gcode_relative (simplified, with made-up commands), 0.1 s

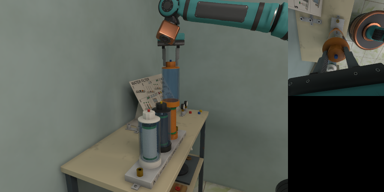R 559 132 374, 0 0 -100, -82 -58 0, 42. Camera 119 827 421, 64 -74 -23, -76 -65 -3

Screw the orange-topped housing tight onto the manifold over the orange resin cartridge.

G91 G1 X0.0 Y0.3 Z-17.1 A0.0 B0.0 C0.0 S32.7
